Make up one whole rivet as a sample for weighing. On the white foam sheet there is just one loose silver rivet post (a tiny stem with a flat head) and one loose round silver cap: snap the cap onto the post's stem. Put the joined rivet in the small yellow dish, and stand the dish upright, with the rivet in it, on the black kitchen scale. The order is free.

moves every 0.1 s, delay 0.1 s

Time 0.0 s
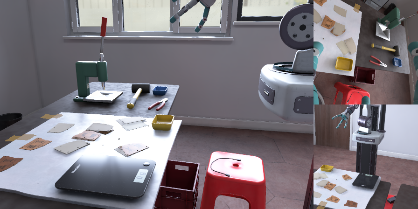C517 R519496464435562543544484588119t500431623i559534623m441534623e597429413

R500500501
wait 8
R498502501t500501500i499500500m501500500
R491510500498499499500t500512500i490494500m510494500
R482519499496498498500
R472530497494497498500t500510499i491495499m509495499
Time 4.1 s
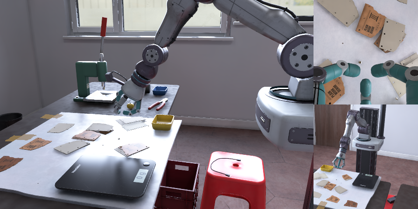C517 R469572455448584516537505593017t500485611i513508611m487508611e532477436

R501520501e500520500
R501518501e500519500
R501516500e501518499
R501511500e503514499
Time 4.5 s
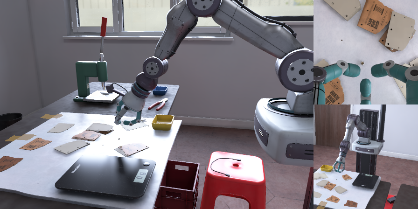C517 R469580455448584516537505593017t500485611i513508611m487508611e532485436

hold
hold
hold
hold
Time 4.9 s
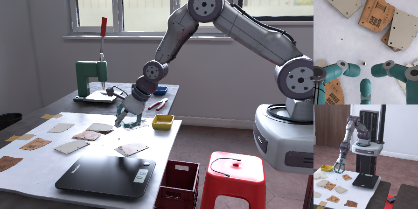C517 R469582455448584516537505593017t500485611i513508611m487508611e533489435

hold
R499503502497500492500
R497507504495500484500
R495510505493500478500
R494512505491501473500
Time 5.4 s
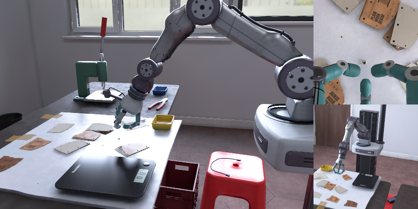C517 R469584455458590513537504593017t500485611i513508611m487508611e531492436

R495511504491501474500
R496508504493500479500
R499504502496500488500
R501501501498500495500
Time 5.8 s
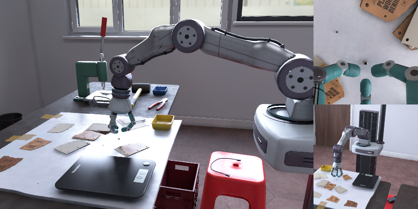C517 R467589457493600502538501592017t500485611i513508611m487508611e522512439

hold
hold
hold
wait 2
R501498501
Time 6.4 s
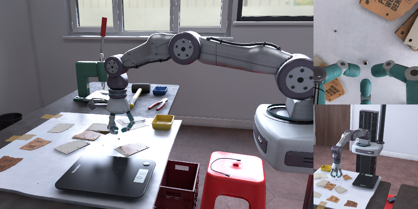C517 R467589457498600501538500592017t500485611i513508611m487508611e521517440

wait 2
R501500500
hold
R501501500
R501504501
